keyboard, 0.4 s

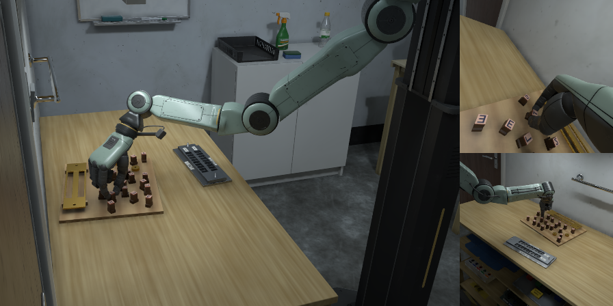R -304 728 1230, -4 100 -5, -64 -6 -76, 2, tips 20 41 148, 21 71 150, 8 52 87, -13 48 77. Base. Camera 774, 2 43 90, 100 -4 0

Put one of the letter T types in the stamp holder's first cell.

> d15 r30 w22 e12 x2 index 0 -2 -1 middle 0 1 -5 ring 0 0 -3
